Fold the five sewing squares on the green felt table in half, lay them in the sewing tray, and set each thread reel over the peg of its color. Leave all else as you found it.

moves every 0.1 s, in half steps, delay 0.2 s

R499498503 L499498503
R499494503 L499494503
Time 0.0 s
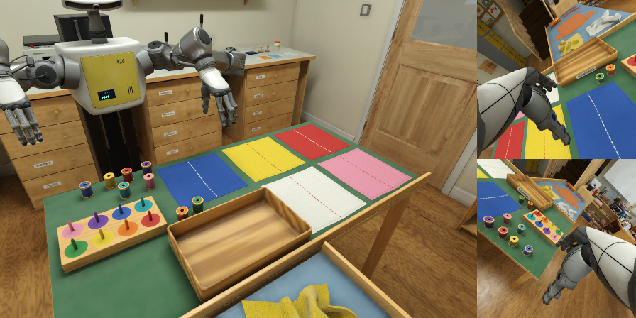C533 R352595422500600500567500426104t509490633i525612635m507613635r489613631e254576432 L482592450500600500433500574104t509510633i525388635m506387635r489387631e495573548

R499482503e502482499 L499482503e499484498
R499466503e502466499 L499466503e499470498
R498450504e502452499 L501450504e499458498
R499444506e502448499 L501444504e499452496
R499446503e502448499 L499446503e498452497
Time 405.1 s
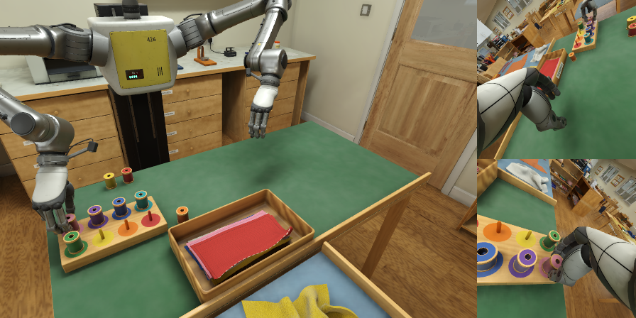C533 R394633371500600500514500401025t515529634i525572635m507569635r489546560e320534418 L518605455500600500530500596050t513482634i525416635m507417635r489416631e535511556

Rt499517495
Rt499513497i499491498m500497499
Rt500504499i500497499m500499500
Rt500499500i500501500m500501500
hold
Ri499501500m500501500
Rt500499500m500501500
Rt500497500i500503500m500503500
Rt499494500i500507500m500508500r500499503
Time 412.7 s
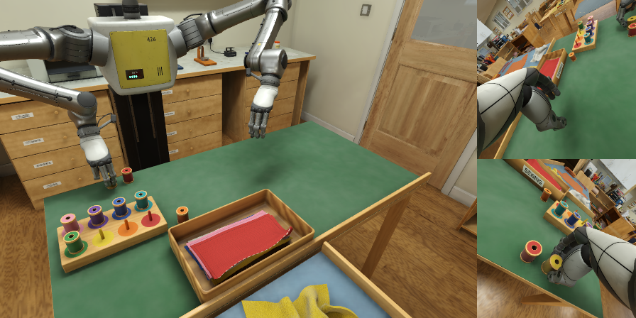C533 R395641427500600500554500416029t515527635i526573636m507571636r489544571e316541418 L518605455500600500530500596050t513482634i525416635m507417635r489416631e535511556

Rt501512497i499492498m500495498r500500497
Rt501512497i499491498r500500497
Rt501512497r500500497
Rt501513497r500500497
Rt501513497r500501497
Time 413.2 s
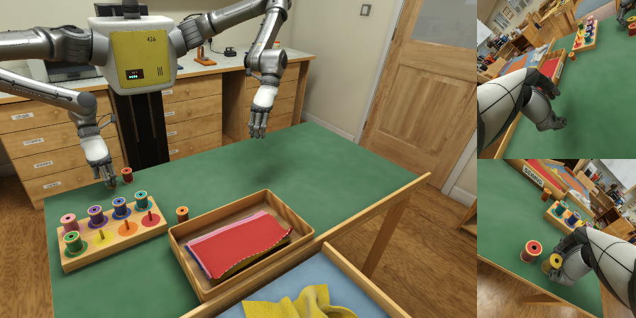C533 R395641427500600500554500416025t515530634i526573635m507570635r489544566e316541418 L518605455500600500530500596050t513482634i525416635m507417635r489416631e535511556

Rt501514497i498491498r500501497
R498494501t501514497m500495499r500501497
R498486501t501514496i498490497
R499476503t501514496r500501499
R499464503t501515496
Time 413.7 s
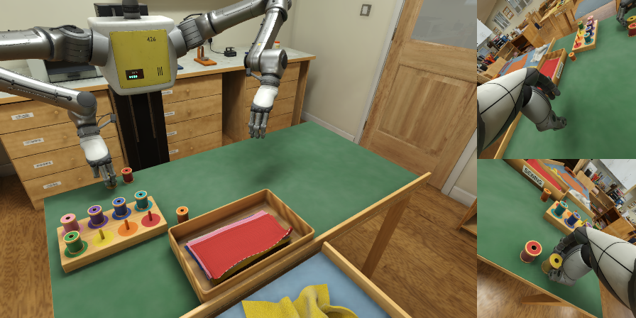C533 R395640427500600500554500416025t515530634i526573636m507569635r489545561e316541418 L518605455500600500530500596050t513482634i525416635m507417635r489416631e535511556

R500454500t501516496m500495498e489464509
R499446498t501516496e487456513
R503444493503500501500t501516496i499490498
R506444484t501517495i499489498
R509448474t501517495
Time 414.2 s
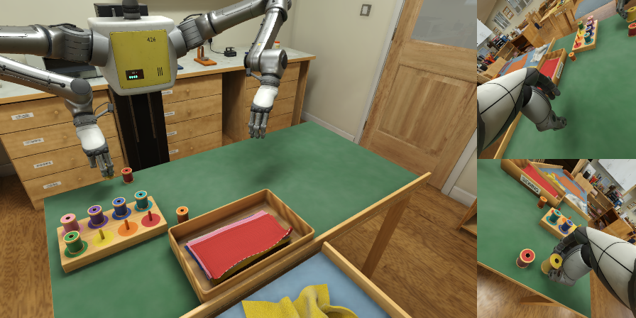C533 R395628427500600500554500416025t515530634i526573635m507569635r489546561e312531422 L518605455500600500530500596050t513482634i525416635m507417635r489416631e535511556

R511452469t501516495i498489497
R512462463t501516496
R513476455t501516496
R516486448t501516496
R517494446t501516495
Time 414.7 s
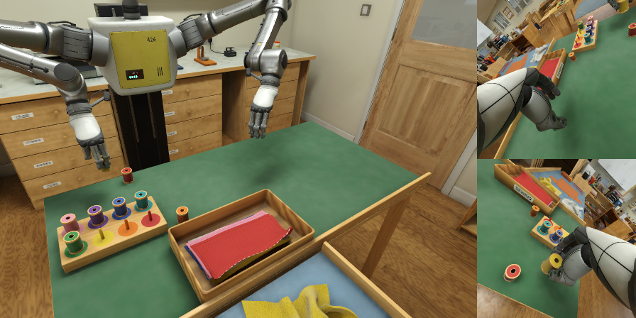C533 R398618419500600501554501416024t515530634i527573636m507569635r489546561e309525425 L518605455500600500530500596050t513482634i525416635m507417635r489416631e535511556

R518498447t501516495
R516500448t501516495e521496491
R516498448t501516495e521498491
R518496447t501516496e519502489
R518498447497498499500t501516496
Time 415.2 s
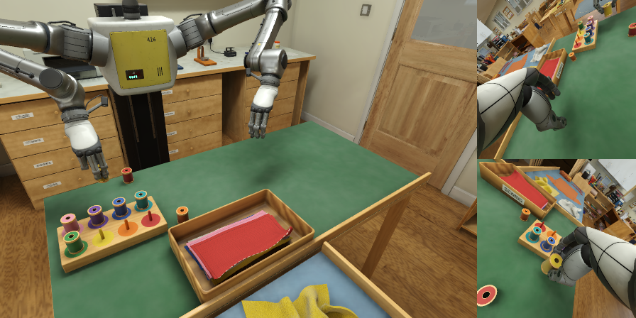C533 R403617404500600501554501416024t515530634i527573636m507569635r489546561e312525424 L518605455500600500530500596050t513482634i525416635m507417635r489416631e535511556

R517498446t501516496
R515498447t501516495
R518498447t501516495
R518498447t501516495
R518496447t500516496
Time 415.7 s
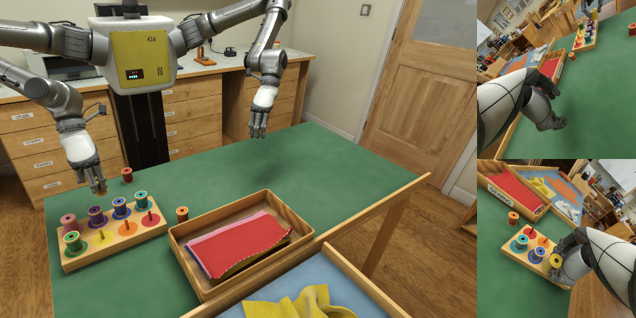C533 R408617388500600501554501416024t515530634i527573636m507569635r489546561e317526421 L518605455500600500530500596050t513482634i525416635m507417635r489416631e535511556

R517496446t500516496
R517498446t500516496
R516500448t500516496e533508488
R516500448t500516495
R517504453t500516495
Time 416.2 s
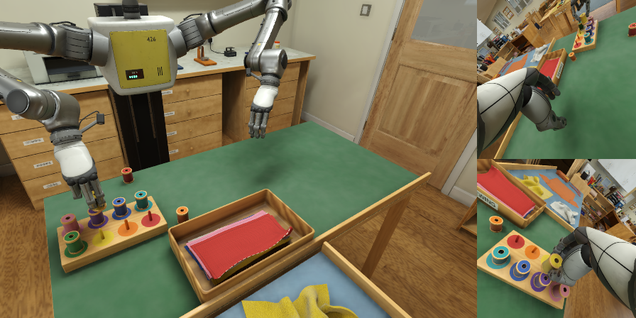C533 R412617375500600501554501416024t515530634i527572636m507569635r489546561e322528418 L518605455500600500530500596050t513482634i525416635m507417635r489416631e535511556

R512516463t500516495
R508522476t500516496
R504520485499500498500t500516496
R501514494t500516496
Rt500516496
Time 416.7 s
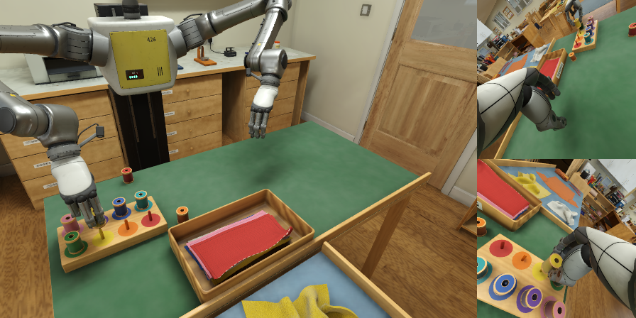C533 R416621365500600501555501416024t515530634i527572636m507569635r489546561e329532416 L518605455500600500530500596050t513482634i525416635m507417635r489416631e535511556

Rt500516496i498489497
Rt500516496
Rt500516496
Rt500516496
Rt500516496
R499498503t500516495
R499500503t500516495
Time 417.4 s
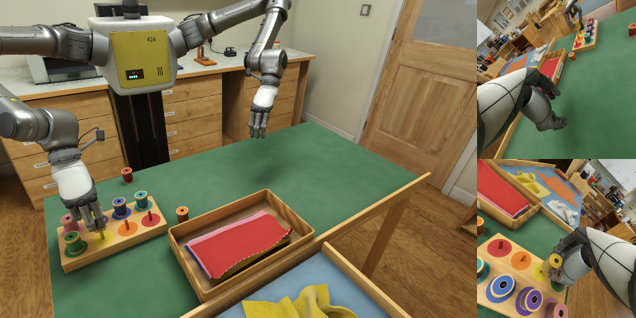C533 R416622364500600500554500416024t515530634i527572636m507569635r489546561e329533415 L518605455500600500530500596050t513482634i525416635m507417635r489416631e535511556

R499502503t500516495
R499504503t500516496
R499506503t500516496
R498506504t500516496
R498508504t500516496
R499508503t500516496
